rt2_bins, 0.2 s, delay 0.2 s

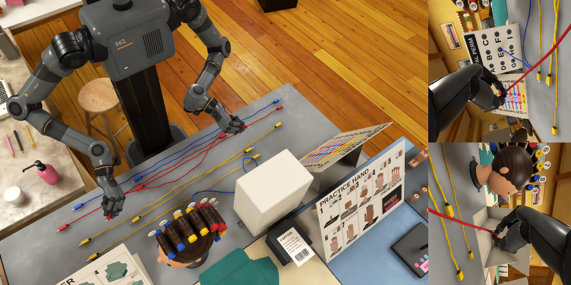R 501 -379 136, 38 -65 -66, 92 34 20, 0, tips 13 37 123, 24 57 124, 6 44 66, -13 41 59. L 479 211 171, 36 80 -48, -92 38 -5, 0, tips 14 -36 122, 24 -56 125, 6 -44 66, -13 -41 59. Camera 1031 -274 1196, -45 29 -84, 56 83 -1

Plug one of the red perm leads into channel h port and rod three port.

0 142 167 141 129 128 157 255 128 128 128 128 128 128 128 129 127 128 129 127 149 119 116 140 141 98 253 128 128 128 128 128 128 128 128 127 128 127 127
